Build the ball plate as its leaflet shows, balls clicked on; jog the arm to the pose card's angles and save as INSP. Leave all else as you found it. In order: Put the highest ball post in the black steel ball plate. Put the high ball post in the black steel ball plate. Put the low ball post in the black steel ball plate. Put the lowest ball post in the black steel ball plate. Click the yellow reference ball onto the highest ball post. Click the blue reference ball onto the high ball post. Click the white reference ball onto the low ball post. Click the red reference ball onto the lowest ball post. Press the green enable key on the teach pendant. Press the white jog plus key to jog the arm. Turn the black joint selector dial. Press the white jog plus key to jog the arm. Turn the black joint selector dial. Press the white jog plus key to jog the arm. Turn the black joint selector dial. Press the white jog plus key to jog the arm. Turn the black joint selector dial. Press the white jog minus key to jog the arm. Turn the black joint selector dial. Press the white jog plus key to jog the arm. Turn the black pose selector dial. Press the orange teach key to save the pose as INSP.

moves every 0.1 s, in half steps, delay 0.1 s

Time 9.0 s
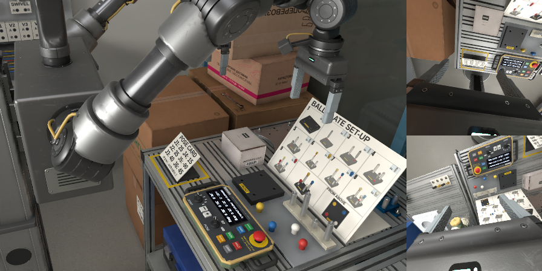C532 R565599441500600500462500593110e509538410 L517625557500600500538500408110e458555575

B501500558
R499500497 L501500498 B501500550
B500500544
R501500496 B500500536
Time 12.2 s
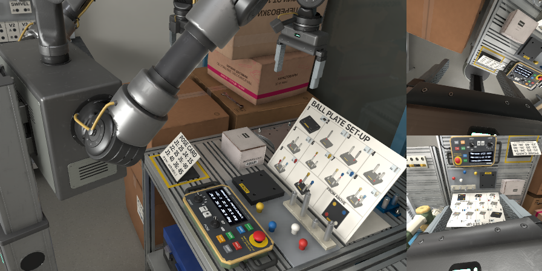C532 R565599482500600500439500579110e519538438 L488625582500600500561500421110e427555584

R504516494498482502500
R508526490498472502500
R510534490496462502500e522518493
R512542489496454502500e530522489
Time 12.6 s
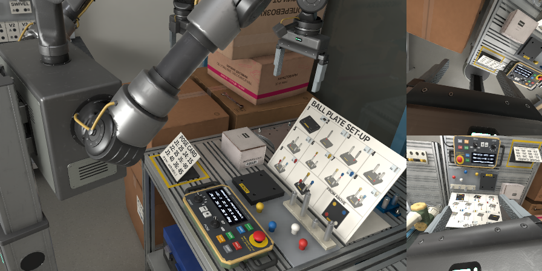C532 R566602481499600499430500571110e521539437 L488625582500600500561500421110e427555584

R513548487496446504500e531524487
R513556485498438506500e533526483
R513560483498430506500e535530481
R513566483498424506500e537534480
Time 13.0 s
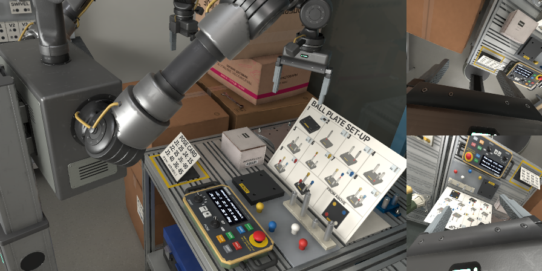C532 R568612478498600496408499540110e527544435 L489625582500600500561500421110e427555584

R511570482498418506500e539538478
R509572482500416506500e537540474
R509572480502412506500e537542472
R507572480502410506500e535542469
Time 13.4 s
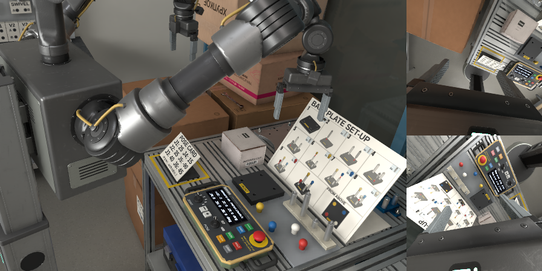C532 R571626475496600493401495484110e535551430 L489625582500600500561500421110e427555584

R505572482504408506500e535544469
R503570484504410506500e533546469
R501568484506414506500e529546467
R499564484506416504500e527544467
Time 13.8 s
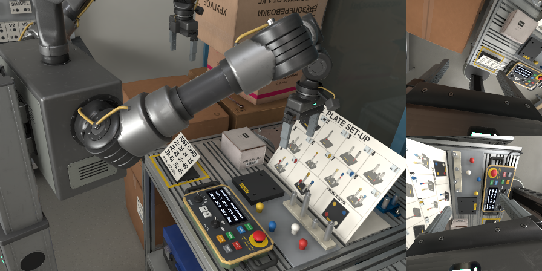C532 R572641471497600492431492428110e542560424 L488625582500600500561500421110e427555584

R497560486506418502500e523542467
R497554488506422502500e521540469
R495550488506428502500e519540471
R496542490506434500500e515534471
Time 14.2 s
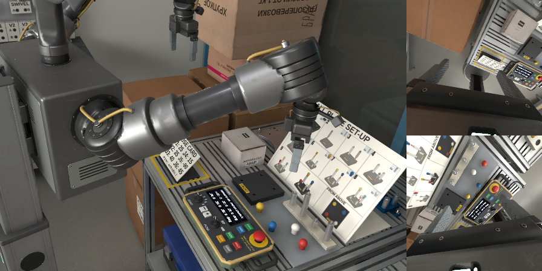C532 R572652468498600494477494403110e547569418 L489625582500600500561500421110e427555584

R494538492506442500500e511530472
R494532492506450500500e509526476
R494526494504458498500e507522480
R496520496504468498500e507520486
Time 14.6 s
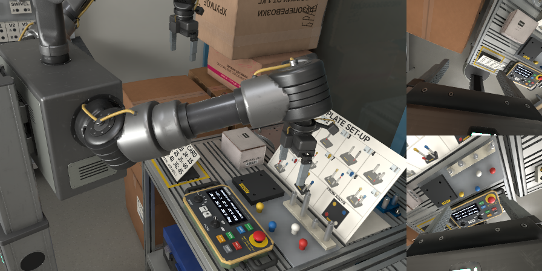C532 R571662466499600498526499403110e550576412 L489625582500600500561500421110e427555584

R498514498502476498500
R498508498502486500500
R498504498500494500500
hold
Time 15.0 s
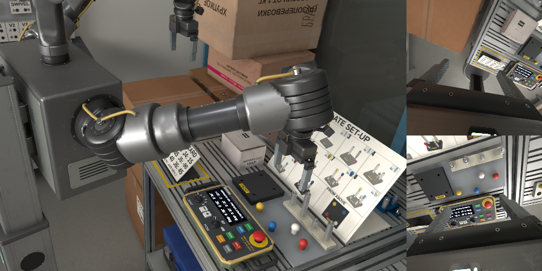C532 R570665465500600500543500410110e550578410 L489625582500600500561500421110e427555584

hold
R520506509
R541514520
R557528528
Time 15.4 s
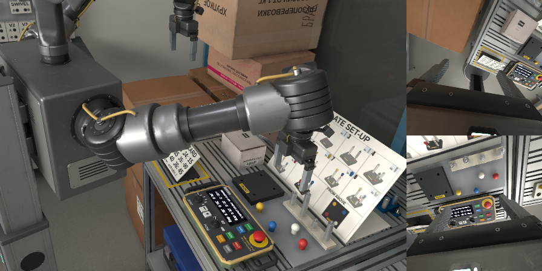C532 R570665465500600500544500410110e551579411 L488625582500600500561500421110e427555584

R563540533500500500460
R565548533502500498460
R563548531502500498460
R555548526500500498460
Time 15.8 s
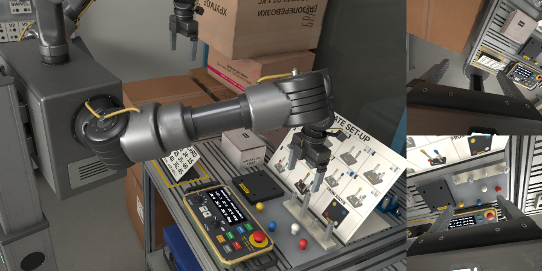C532 R584673472499600500544500410092e553584422 L489625582500600500561500421110e427555584

R543542520500500498460
R523526513500500498467
R510508504
hold
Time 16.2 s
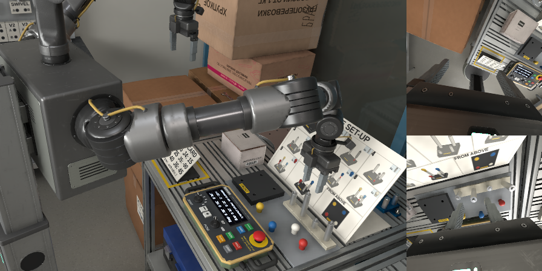C532 R592681476500600500544500410040e554591432 L489625582500600500561500421110e427555584

hold
hold
hold
hold
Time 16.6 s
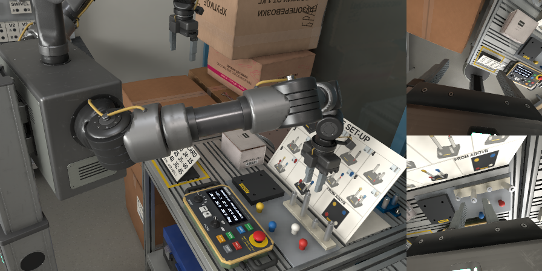C532 R593681476500600500544500410036e554591432 L488625582500600500561500421110e427555584

R492508500
R486518499
R488540498
R494556500e508544496
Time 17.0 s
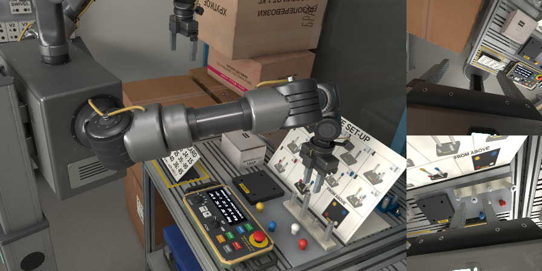C532 R591683476500600500544500410036e554592431 L488625582500600500561500421110e427555584

R498556500e508550498
R500542500e506540496
R500520500e502516500
R500506500
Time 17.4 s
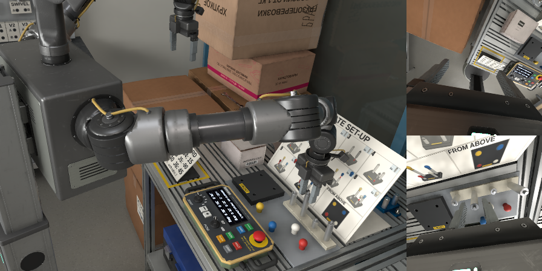C532 R591693476500600500544500410036e556600431 L489625582500600500561500421110e427555584

hold
hold
R500500500500500502464
hold
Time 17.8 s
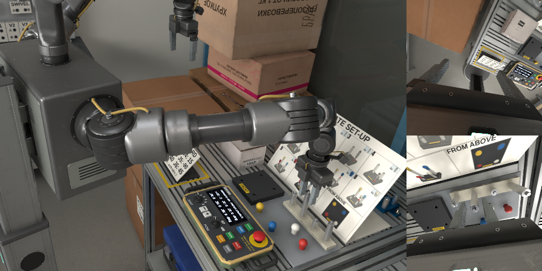C532 R591694476500600500544500410036e556601431 L488625582500600500561500421110e427555584

hold
hold
hold
hold
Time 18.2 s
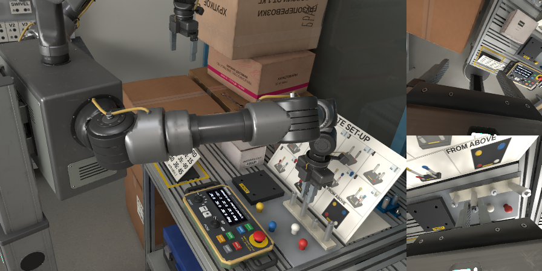C532 R591694476499600500544500410017e555601432 L489625582500600500561500421110e427555584

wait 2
R498478500
R498456500
R498436504
R492428510
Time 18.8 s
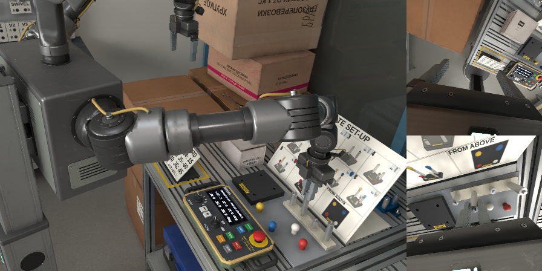C532 R591690476500600500544500410017e555598431 L489625582500600500561500421110e427555584

R483422529
R472424547
R461440566
R455458578e480466555
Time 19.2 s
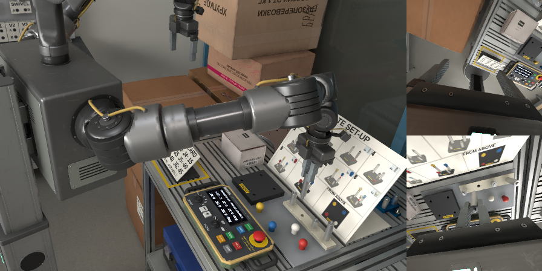C532 R588675481500600500544500410017e553590433 L489625582500600500561500421110e427555584

R450480586e477474565
R448492588e477486567
R448506586
R450514586
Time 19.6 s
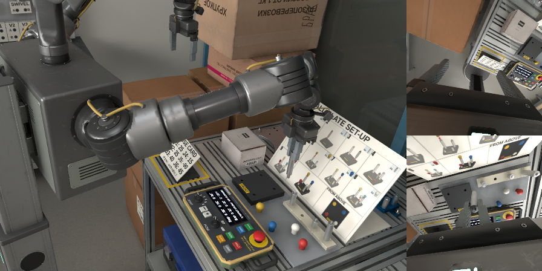C532 R578670498500600500544500410017e549585446 L488625582500600500561500421110e427555584

R450524586
R453530582
R459538568
R468538551
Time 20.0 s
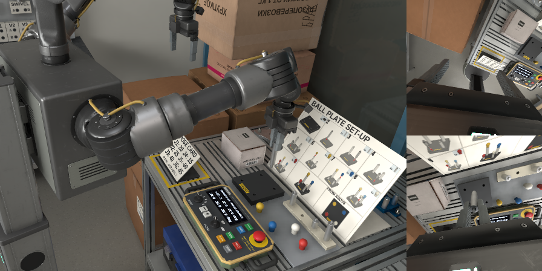C532 R568675516499600500544500410017e544589461 L489625582500600500561500421110e427555584

R483524527
R494508510
hold
hold
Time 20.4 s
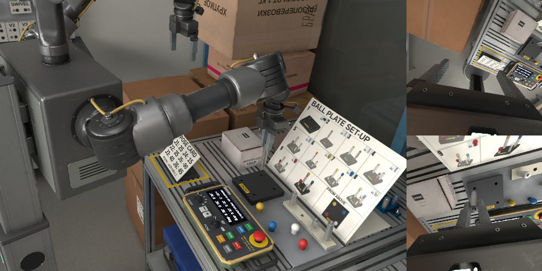C532 R564680523499600500543500410017e542593468 L489625582500600500561500421110e427555584

hold
R502520498
R502540498500498500500
R502542498
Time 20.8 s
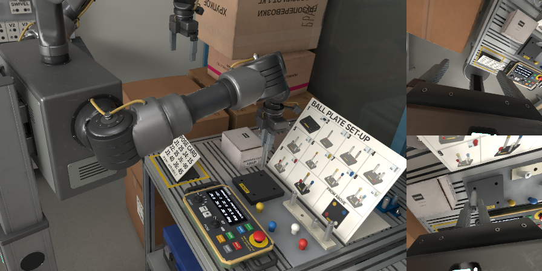C532 R564681523500600500544500410017e542594468 L488625582500600500561500421110e427555584

R500526500
R498516498
R498510498
R500506500
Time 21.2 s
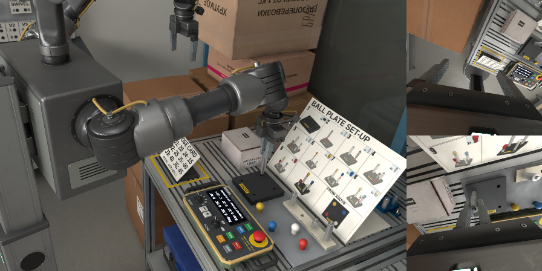C532 R564688523499600500544500410017e542599468 L489625582500600500561500421110e427555584

R500506500
R500508500
R500512500
R500516500
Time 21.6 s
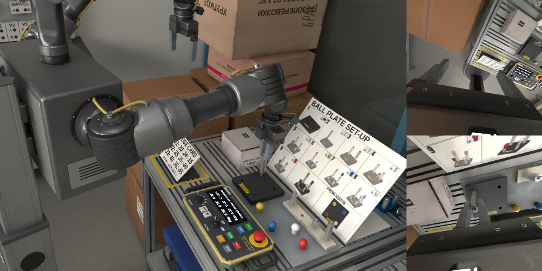C532 R564690523499600500544500410017e542600469 L489625582500600500561500421110e427555584

R500516500
R500510498
hold
hold
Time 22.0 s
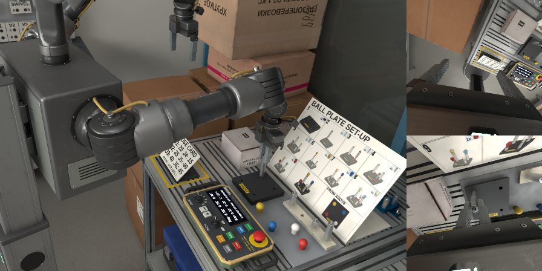C532 R564693523499600500544500410017e542602469 L489625582500600500561500421110e427555584

R500502500500500500519
hold
hold
hold
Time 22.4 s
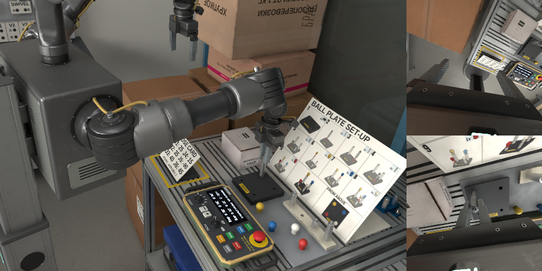C532 R564693523499600500544500410025e543602469 L488625582500600500561500421110e427555584

hold
hold
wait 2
R500478500
R500456498
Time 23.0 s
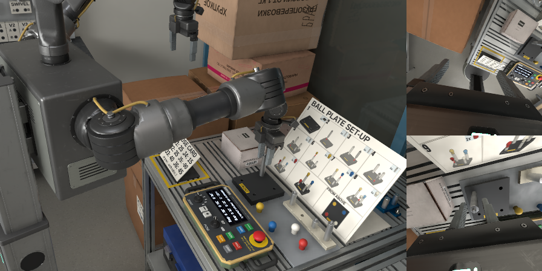C532 R564693523499600500544500410036e543602469 L488625582500600500561500421110e427555584

R507438486
R513434471
R530442443
R545460418e527460425
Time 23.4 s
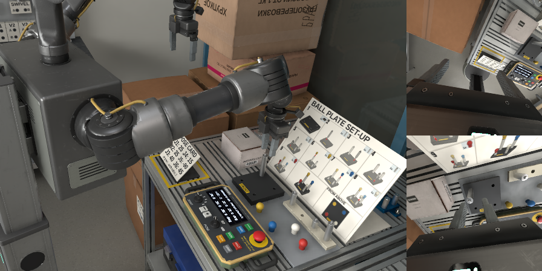C532 R566680519500600500544500410036e544595465 L488625582500600500561500421110e427555584

R554478402
R556490398
R554502398
R554510400
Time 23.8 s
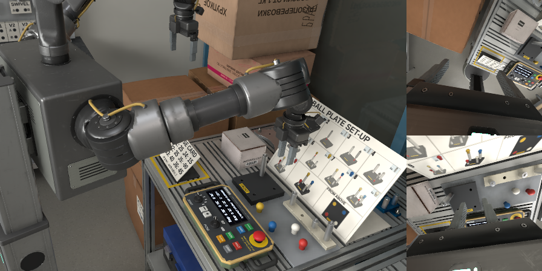C532 R577677499499600500544501410036e549589448 L489625582500600500561500421110e427555584

R554514402
R556518400
R554522400
R554526400
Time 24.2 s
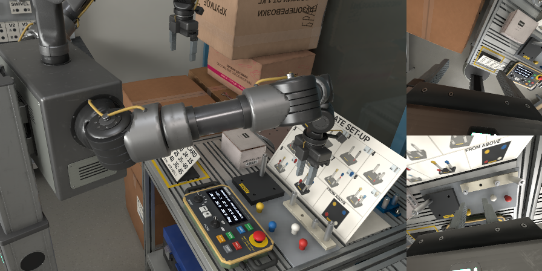C532 R587679481499600500544501410036e554590433 L488625582500600500561500421110e427555584

R554528402
R552528404
R546528414
R537528427500500498500e505532464
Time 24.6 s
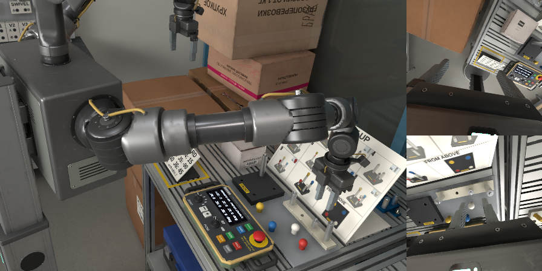C532 R599686459499600500544501410036e555594421 L489625582500600500561500421110e427555584

R524518459
R509506486
hold
R498498502
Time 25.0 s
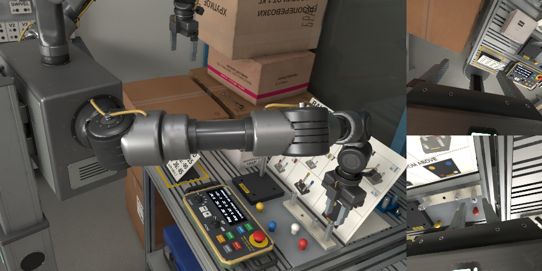C532 R603689451500600501544501410036e556599416 L489625582500600500561500421110e427555584

hold
hold
R500526500
R500550500500502500500
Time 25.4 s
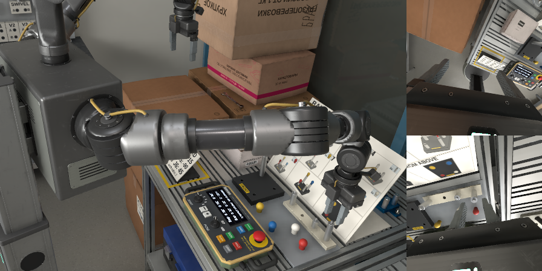C532 R603689451500600501544500410036e556598416 L489625582500600500561500421110e427555584

R498554502
R500538502e502534504
R500520500e500526502
hold
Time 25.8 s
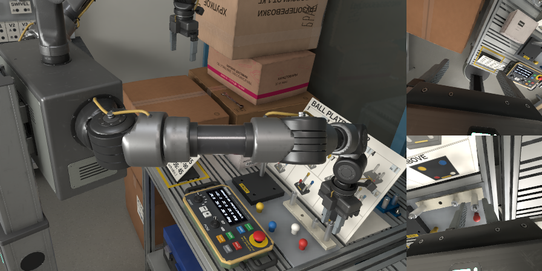C532 R603699452500600500544500410036e557605418 L489625582500600500561500421110e427555584

hold
hold
R500500500500500500464
R500500500
hold
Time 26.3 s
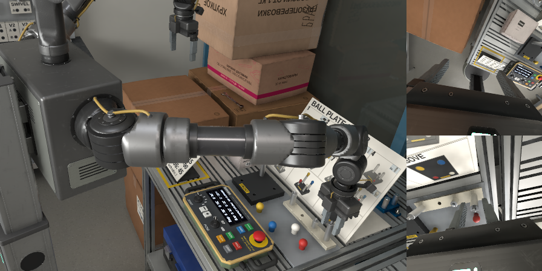C532 R603699451500600500544500410036e557606417 L488625582500600500561500421110e427555584

hold
hold
hold
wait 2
R500478500
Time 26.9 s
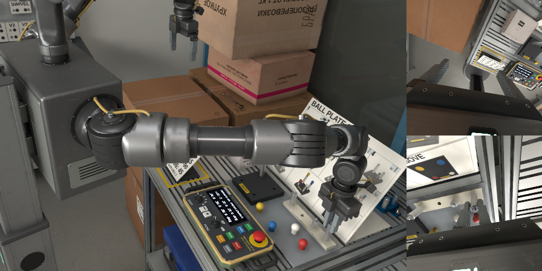C532 R603699451500600500544500410017e557606417 L489625582500600500561500421110e427555584

R498456502
R494436510
R487426519
R474426543
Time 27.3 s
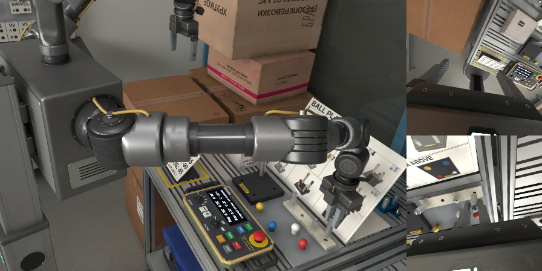C532 R603692452500600500544500410017e556602416 L489625582500600500561500421110e427555584

R463436565
R453452582
R448466590e492466550
R446480596e490468558
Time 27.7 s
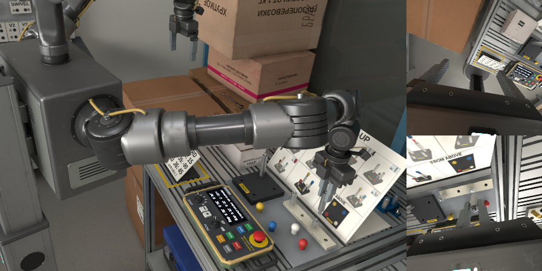C532 R596679464500600500543500410017e555595420 L489625582500600500561500421110e427555584

R446490594
R444500596
R446508596
R448518592
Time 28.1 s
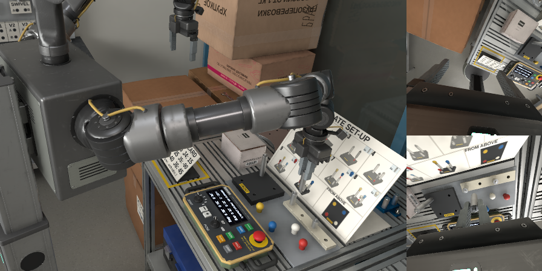C532 R585676483500600500544500410017e554591433 L488625582500600500561500421110e427555584

R448526588
R457538572
R468544555
R485530527
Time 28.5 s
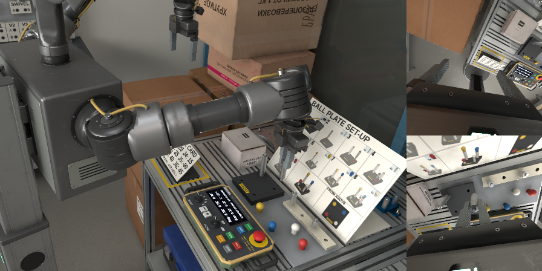C532 R575682501500600500544500410017e551595447 L488625582500600500561500421110e427555584

R494512510
hold
hold
hold
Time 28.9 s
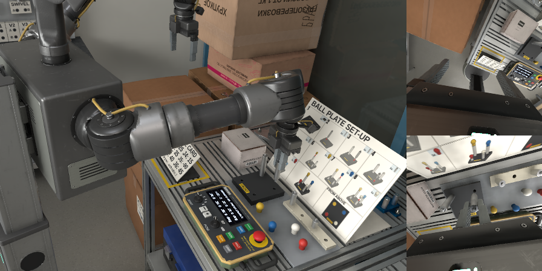C532 R573686505500600500544500410017e550598451 L489625582500600500561500421110e427555584

R500516500
R502532500
R500536498
R500524498
